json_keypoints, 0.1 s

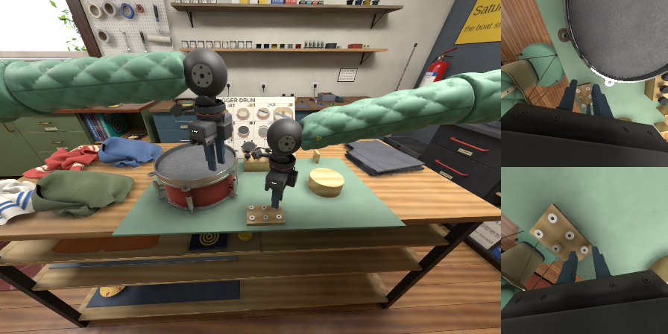R 536 -74 55, 0 0 -100, 90 -43 0, 28. L 537 99 189, 0 0 -100, 90 -43 0, 28. Base. Head 1 32. Camera 151 2 422, 84 1 -54, 2 -100 0
{"right": {"points": [536.5, -74.6, 175.5, 514.6, -63.8, 55.5, 558.0, -84.5, 55.4]}, "left": {"points": [537.1, 98.5, 308.9, 559.3, 88.1, 189.0, 515.7, 108.9, 188.9]}, "base": [0.0, 0.0, 0.000], "head": [0.017, 0.557]}

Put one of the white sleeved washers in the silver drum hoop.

{"right": {"points": [535.6, -76.0, 175.2, 513.8, -65.4, 55.3, 557.2, -86.1, 55.2]}, "left": {"points": [526.9, 86.2, 311.3, 548.7, 75.2, 191.3, 505.1, 96.1, 191.2]}, "base": [0.0, -0.1, 0.000], "head": [0.020, 0.557]}
